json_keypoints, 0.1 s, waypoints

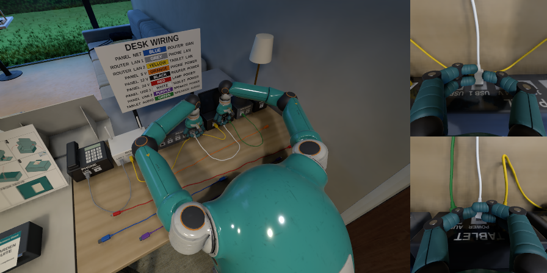R 569 -198 37, -4 2 -100, -4 100 2, 0, tips 0 -12 132, 12 -2 126, -12 11 131. L 568 -11 34, 5 -2 -100, 10 99 -1, 8, tips 0 14 130, 12 -10 131, -12 -12 131. Base. Camera -68 273 754, 61 -33 -72, -49 -87 -1
{"right": {"points": [573.4, -199.7, 157.3, 569.1, -207.6, 37.2, 568.3, -187.6, 37.6], "thumb": [0.0, -11.6, 131.6], "index": [11.5, -2.2, 126.3], "middle": [-11.5, 11.5, 130.7]}, "left": {"points": [562.3, -8.5, 153.6, 569.8, 3.4, 33.6, 566.9, -24.5, 33.9], "thumb": [0.0, 14.2, 129.8], "index": [11.5, -9.5, 130.6], "middle": [-11.5, -12.4, 131.0]}, "base": [0.0, 0.0, 0.000]}

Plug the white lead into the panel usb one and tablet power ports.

{"right": {"points": [577.7, -200.3, 157.3, 574.4, -207.5, 37.2, 573.8, -187.5, 37.7], "thumb": [0.0, 7.4, 117.6], "index": [11.5, -9.2, 122.3], "middle": [-11.5, -7.6, 119.7]}, "left": {"points": [570.5, -8.3, 153.6, 578.0, -0.3, 33.7, 575.9, -20.2, 33.9], "thumb": [0.0, -3.8, 116.8], "index": [11.5, 3.5, 122.6], "middle": [-11.5, 4.6, 120.0]}, "base": [0.6, -0.8, 0.000]}
